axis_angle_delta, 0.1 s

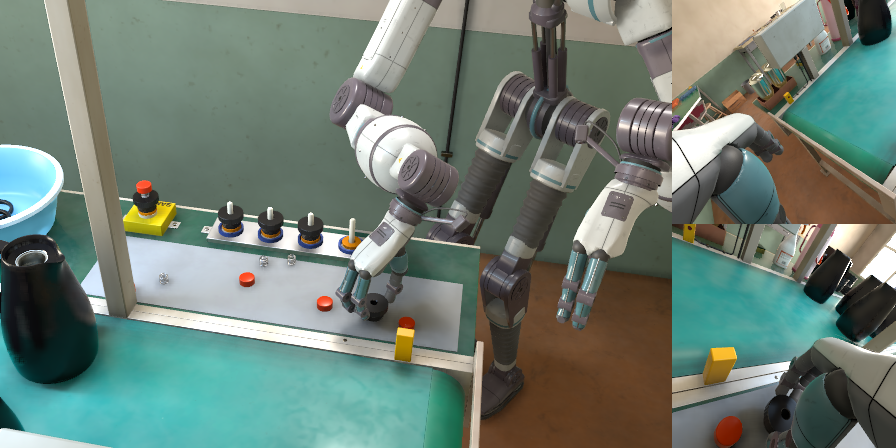R 626 191 43, 0 1 -100, 99 -12 0, 46, tips 21 25 153, 34 90 155, 9 92 154. L 517 522 250, 0 0 -100, -94 -34 0, 119, tips 21 14 152, 30 -130 154, 6 -130 154. Base. Camera 1369 933 992, -53 -61 -59, -77 64 3

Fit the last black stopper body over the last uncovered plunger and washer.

right position: -1.6 -3.0 3.3; gripper: 3.0; thumb: 0.1 1.5 -0.2; index: -0.1 -0.9 -0.1; middle: 0.0 -0.6 -0.2
left position: 0.0 -0.1 0.1; rotation: 0.96 -0.29 0.04 0.1; middle: 0.0 0.0 0.0
base: 0.0 0.0 0.0
